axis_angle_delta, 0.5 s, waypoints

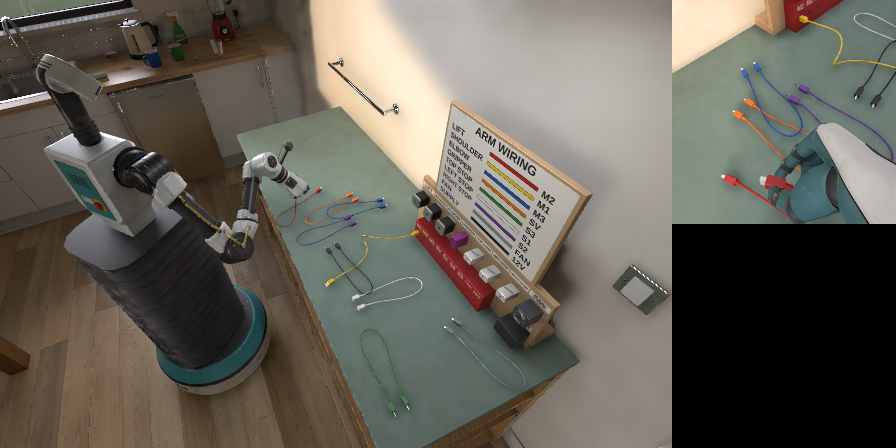R 435 -409 114, 61 21 -76, -14 -92 -37, 2, tips 16 35 124, 17 57 126, 7 46 62, -10 43 55, -22 42 51. Base. Camera -465 -1073 1039, 60 35 -72, 45 -89 -6

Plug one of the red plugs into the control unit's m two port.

position: 0.0 0.0 -0.1; gripper: 0.0; thumb: 0.2 1.5 -0.5; index: 0.2 -1.5 -0.6; middle: 0.0 0.0 0.0; ring: 0.0 0.0 0.0; little: 0.0 0.0 0.0
base: 0.2 -4.9 -2.3
